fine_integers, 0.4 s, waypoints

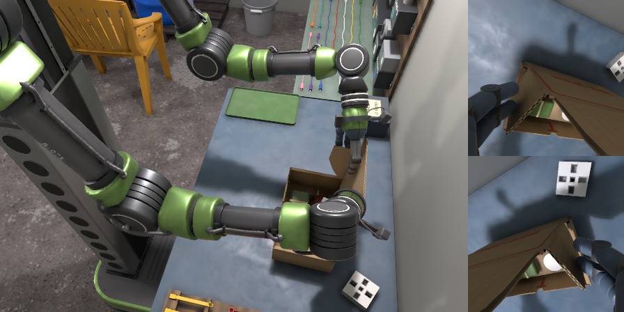R 617 -121 964, 10 20 -97, -30 -93 -22, 60, tips 0 -38 146, 12 38 147, -12 39 146. L 625 80 965, 9 -20 -98, 22 -95 22, 58, tips 0 37 145, 12 -37 146, -12 -39 147. Base. Camera 497 -505 1684, -17 59 -79, 97 23 -4
61694,-12133,96434,-28903,4633,-1053,5976,0,-3827,14579,1151,3791,14656,-1152,3928,14617,62544,7996,96476,29080,3339,950,5832,0,3717,14511,1151,-3749,14627,-1151,-3899,14656,0,0,0

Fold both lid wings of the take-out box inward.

61035,-13836,96548,-28815,2646,-634,6061,0,-3948,14601,1152,3825,14723,-1152,3628,14617,61870,9668,96688,28939,1468,870,6078,0,4127,14570,1152,-3739,14628,-1152,-3599,14656,-3,-1,0
